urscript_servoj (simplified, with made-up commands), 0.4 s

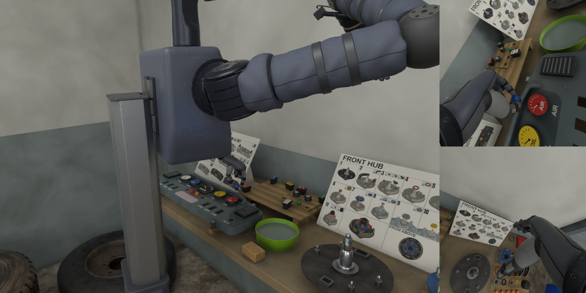R joints 109 47 -74 115 81 -97 66, 490 -166 1439, 0 0 -100, 100 0 0, 96, tips 15 -12 123, 21 106 124, 4 106 125, -13 107 122, -28 104 102. L joints -15 76 -32 119 30 -24 29, 347 315 976, 0 1 -100, -87 50 0, 7, tips 15 -31 124, 15 -61 125, 7 -45 63, -10 -42 56, -22 -42 51. Torso joints 933. Base. Camera -215 -794 1492, 39 88 -27, 91 -41 -3
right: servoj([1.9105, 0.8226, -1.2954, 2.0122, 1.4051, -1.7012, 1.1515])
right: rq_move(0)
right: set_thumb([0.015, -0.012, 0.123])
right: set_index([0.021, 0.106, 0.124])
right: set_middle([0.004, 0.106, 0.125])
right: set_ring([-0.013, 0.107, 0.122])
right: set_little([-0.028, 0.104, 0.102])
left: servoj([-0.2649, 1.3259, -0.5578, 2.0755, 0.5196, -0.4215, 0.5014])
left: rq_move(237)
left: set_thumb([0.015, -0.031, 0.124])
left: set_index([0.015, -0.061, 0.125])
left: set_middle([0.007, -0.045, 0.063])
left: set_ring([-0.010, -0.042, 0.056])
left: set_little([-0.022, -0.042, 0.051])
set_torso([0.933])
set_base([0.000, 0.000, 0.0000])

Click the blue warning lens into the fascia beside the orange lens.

right: servoj([1.9117, 0.8221, -1.2954, 2.0130, 1.4048, -1.7024, 1.1522])
left: servoj([-0.6096, 1.5110, -0.4088, 2.1111, -0.0191, -0.2640, 1.0977])
left: rq_move(255)
left: set_thumb([0.016, -0.044, 0.120])
left: set_index([0.017, -0.048, 0.121])
left: set_ring([-0.011, -0.042, 0.056])
left: set_little([-0.022, -0.042, 0.050])
set_base([0.000, 0.000, -0.0002])
